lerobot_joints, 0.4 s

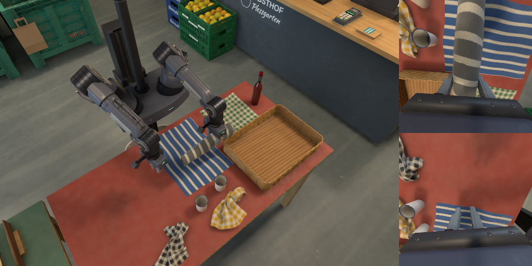R joints 3 33 6 90 -27 61 91, 508 -231 172, 0 0 -100, -97 -25 1, 22. L joints -51 64 -64 76 -144 -70 82, 547 74 177, 0 0 -100, -100 1 0, 53. Torso joints 533. Base. Camera 1084 -428 1216, -47 36 -80, 62 78 -1
{"right_j1.pos": 3.1, "right_j2.pos": 32.9, "right_j3.pos": 5.8, "right_j4.pos": 89.8, "right_j5.pos": -26.7, "right_j6.pos": 61.1, "right_j7.pos": 91.1, "right_grip.pos": 20, "left_j1.pos": -50.9, "left_j2.pos": 63.6, "left_j3.pos": -63.9, "left_j4.pos": 75.6, "left_j5.pos": -144.0, "left_j6.pos": -70.1, "left_j7.pos": 81.8, "left_grip.pos": 48, "t1.pos": 533.2, "forward.pos": 0.0, "left.pos": 0.0, "turn_left.pos": 0.0}

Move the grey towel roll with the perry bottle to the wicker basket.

{"right_j1.pos": 3.2, "right_j2.pos": 32.9, "right_j3.pos": 5.7, "right_j4.pos": 89.8, "right_j5.pos": -26.7, "right_j6.pos": 61.1, "right_j7.pos": 91.1, "right_grip.pos": 20, "left_j1.pos": -51.1, "left_j2.pos": 63.5, "left_j3.pos": -64.0, "left_j4.pos": 75.5, "left_j5.pos": -144.0, "left_j6.pos": -70.4, "left_j7.pos": 81.8, "left_grip.pos": 39, "t1.pos": 533.4, "forward.pos": -0.2, "left.pos": 1.2, "turn_left.pos": -0.1}
